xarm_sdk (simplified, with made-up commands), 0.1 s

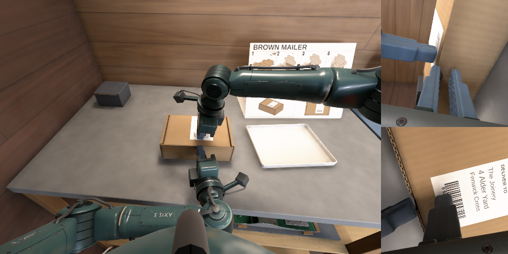R 489 -33 87, 16 13 -98, 99 -7 15, 0. L 437 -29 66, 98 13 -16, -16 0 -99, 13. Base. Head 0 43. Camera 112 0 475, 73 0 -68, 0 -100 0
right.set_servo_cartesian([488.7, -32.7, 86.8, 171.4, -8.1, 86.9])
right.set_gripper_position(0)
left.set_servo_cartesian([437.5, -28.9, 66.0, -99.4, 1.0, -82.8])
left.set_gripper_position(102)
base.move(0.0, 0.0, 0.0)
head.move(0.0, 43.1)

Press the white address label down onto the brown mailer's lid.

right.set_servo_cartesian([488.7, -33.7, 105.8, 171.5, -8.1, 86.9])
right.set_gripper_position(2)
left.set_servo_cartesian([429.5, -17.9, 72.1, -99.5, 1.0, -82.7])
